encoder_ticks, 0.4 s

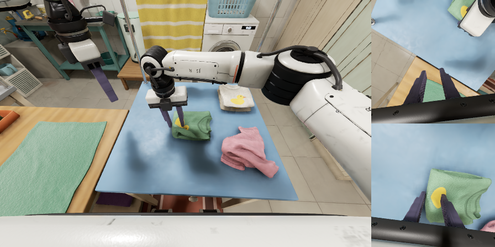R joints 91 -3 -95 70 -89 93 75, 465 40 817, 0 -14 -99, -3 -99 14, 42. L joints 120 45 -110 92 -69 92 -8, 484 256 955, 0 0 -100, -79 -62 0, 36. Torso joints 266. Base. Head 0 52. Camera 145 0 1227, 61 0 -79, 0 -100 0
3088,2009,965,2840,1033,3112,2900,42,3411,2565,800,3097,1258,3090,1953,36,266,0,0,2048,2049,2641

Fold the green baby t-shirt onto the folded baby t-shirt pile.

3087,2019,963,2852,1032,3110,2901,32,3411,2565,800,3096,1258,3090,1952,36,266,0,0,2048,2049,2640
